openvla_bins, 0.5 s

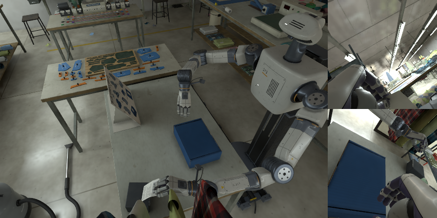R 137 19 1161, 4 69 72, -5 72 -69, 26, tips 15 26 125, 21 67 125, 4 67 125, -12 68 122, -27 70 109. L -30 346 853, -83 38 41, 56 59 58, 0, tips 15 -40 123, 22 -50 125, 4 -53 124, -13 -46 121, -27 -49 109. Base. Camera 1799, -4 -70 -71

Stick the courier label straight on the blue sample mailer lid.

121 133 130 128 122 122 69 128 128 128 128 128 128 128 128 128 128 128 128 128 128 128 155 93 157 128 119 119 0 128 128 128 128 128 128 128 128 128 128 128 128 128 128 128 128 128 128
